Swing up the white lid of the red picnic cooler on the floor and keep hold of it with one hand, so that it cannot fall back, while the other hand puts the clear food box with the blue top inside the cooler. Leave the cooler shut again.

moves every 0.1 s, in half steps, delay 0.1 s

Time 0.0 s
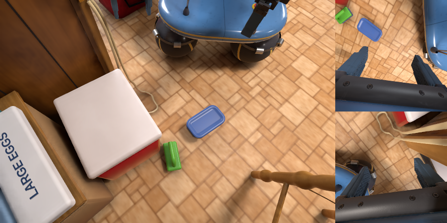C567 R475615385494599488405491472094e521566459 L563601362491600498550507586094e612568425

hold
R505500493500498498500 L497504492498502498500
R514500482500492496500 L494510483498508496500
R526502469497484494500 L488522465493516493500
R541502457495478493500 L481532446488524487500
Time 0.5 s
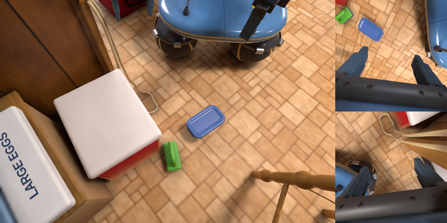C567 R477615382496599488406492468094e520567458 L562603359493600496554507584094e611568424

R551502455491472489500 L478538434488528483500
R556504461488470487500 L477540430486530484500
R556504467488470487500 L475540431484530484500
R557502471488472487500 L475538431486532484500
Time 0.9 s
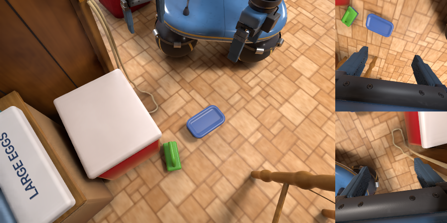C567 R488616373507598481414496449094e518567456 L556612345503599487571507570094e604565416

R557502469486472488500 L475536431486532484500
R558502467486470488500 L477536430484530486500
R557502469488472487500 L478534434486530486500
R553502473491474489500 L478532438486530486500
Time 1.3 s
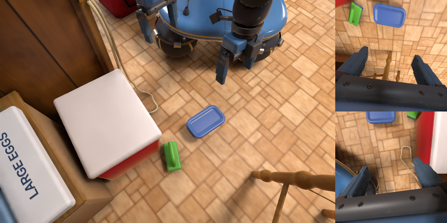C567 R500617366520595475427498432094e516567456 L551620329510596475586504551094e596561407

R540502481491480491500 L484524452489524489500
R525500489493488493500 L490514471493514493500
R511498495498494496500 L494504487
L498500496498502500500
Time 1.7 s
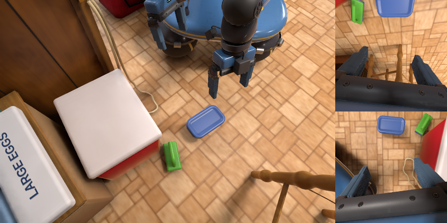C567 R508617362529592473436498423094e515568454 L548625321514594467593499537094e591557401

hold
hold
hold
R500502500 L500502500
R500510500e500510502 L500510500e500510500
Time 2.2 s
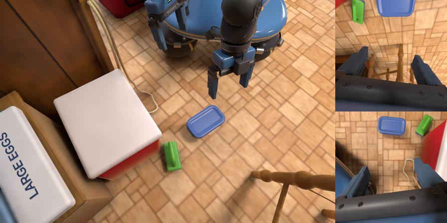C567 R508617362529592474437498423094e514568454 L548625320513593467593500537094e590557401

R500520500e500522502 L500520500e500522500
R500530500e500532502 L500530500e500532500
R500536500e500538502 L500536500e500538500
R500546500e500540502 L500544500e500540498
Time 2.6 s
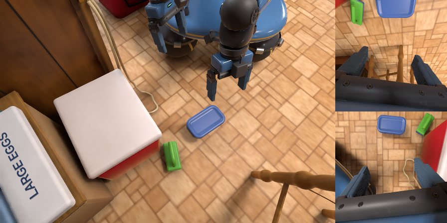C567 R508622362529592473437498423094e514572454 L548629320513593467593500537094e590561401

R500550500e500540502 L500550500e498538498
R500544500e500540502 L500546500e498538498
R500538500e500540502 L500538500e500540500
R500538500e500540502 L500538500e500540500
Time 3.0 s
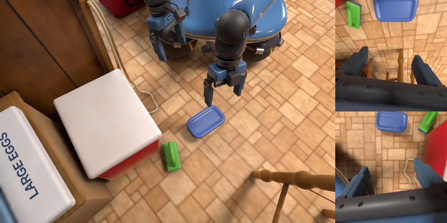C567 R508633362529592474437498423094e514583454 L548641320513593467593500537094e590572400

R500540500e500540500 L500540500e500540500
R500538500e500540500 L500538500e500540500
R500538500e500540500 L500538500e500540500
R500538500e500540500 L500538500e500540500
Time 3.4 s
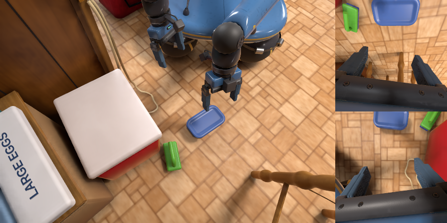C567 R508641362529592474437498423094e514589454 L548648320513593467593500537094e590579400

R500540500e500540500 L500540500e500540500
R500538500e500540500 L500538500e500540500
R500540500e500540500 L500540500e500540500
R500538500e500540500 L500538500e500540500
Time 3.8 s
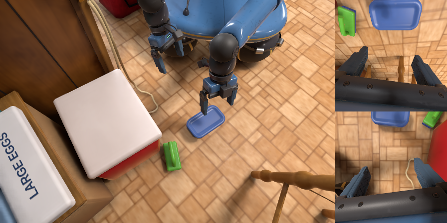C567 R508651362529592474437498423094e514601454 L548658320513593467593500537094e590590400

R500538500e500540500 L500538500e500540500
R500538500e500540500 L500538500e500540500
R500542500e500540500 L500542500e500540500
R500540500e500540500 L500540500e500540500
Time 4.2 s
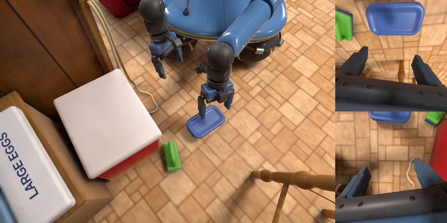C567 R508659362529592474437498423094e514607454 L548666320513593467593500537094e590597400

R500538500e500540500 L500538500e500540502
R500536500e500540500 L500538502e500540502
R500538500e500540500 L500538502e500540500
R500536500e500540500 L500536500e500540500
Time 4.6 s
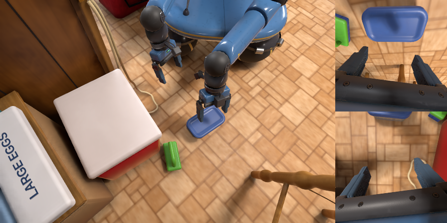C567 R508667362529592474437498423094e514616454 L548675320513593467593500537094e590605400

R500530500e500540500 L500530498e500540500
R500522500e500534500 L500522500e502534502
R500512500e500518500 L500510500e500518502
L500502500
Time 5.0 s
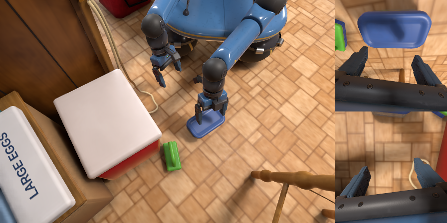C567 R508674362529592473437498423094e514624454 L548682320513593467593500537094e590614401

hold
hold
hold
hold
L500510500
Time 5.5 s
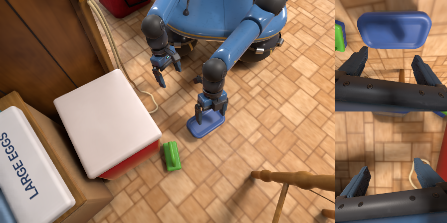C567 R508674362529592474437498423094e514625454 L548682320513593467593500537094e591614401

L500522500
L500538500
L500548500
L502548500
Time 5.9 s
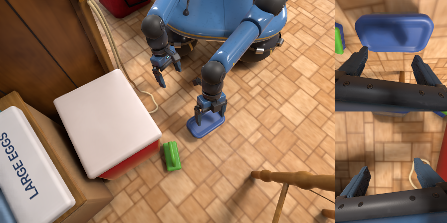C567 R508675362529592474437498423094e514625454 L548687320513593467593500537094e590614400

L500540500
L500528500
L500516500
L500508500
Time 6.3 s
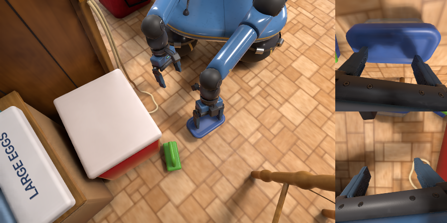C567 R508675362529592474437498423094e514625454 L548696320513593467593500537094e587612397

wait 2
L500504500
L500506500500504500500
L500506500500512500500
L500508500500522500500
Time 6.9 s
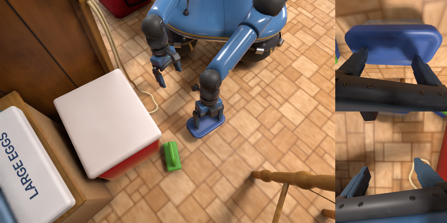C567 R508675362529592473437498423094e514625454 L548696320513593466593500536094e587611397

L502508498500530500500
L502508498500536500500
L504508498500540500500
L502508500500540500500
